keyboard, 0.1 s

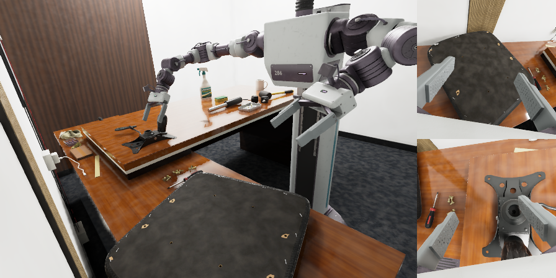R -310 312 1066, -34 77 -54, -81 5 58, 104. L 170 203 498, -83 53 -17, -23 -5 97, 104. Camera 440, -4 39 92, 100 10 0

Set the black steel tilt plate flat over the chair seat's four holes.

R> a8 f6 w6 i2 e3 l1 L> d6 f6 s18 q3 l1
